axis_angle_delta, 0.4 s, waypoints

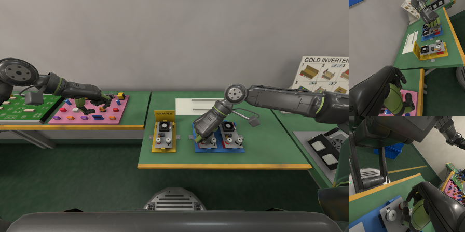R 341 -123 51, 1 0 -100, -51 86 -1, 6, tips 17 31 107, 18 61 108, 7 45 63, -10 43 56, -22 42 51. L 421 303 148, 0 0 -100, -57 82 0, 15, tips 17 -26 106, 17 -68 108, 6 -44 74, -10 -40 66, -21 -39 60. Base. Head 0 50. Camera 99 1 499, 64 0 -77, 0 -100 0

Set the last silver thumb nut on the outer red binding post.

right position: 0.0 -0.3 -0.1; rotation: 0.00 0.00 -1.00 42.3; gripper: 0.0; thumb: 0.0 0.6 -0.4; index: 0.1 -0.9 -0.4; middle: 0.0 0.0 0.0; ring: 0.0 0.0 0.0; little: 0.1 -0.1 0.0
left position: 0.0 0.0 0.0; gripper: 1.5; thumb: 0.0 0.0 0.0; index: 0.0 0.0 0.0; middle: 0.0 0.0 0.0; ring: 0.0 0.0 0.0; little: 0.1 0.0 0.0
base: 0.0 0.0 0.0
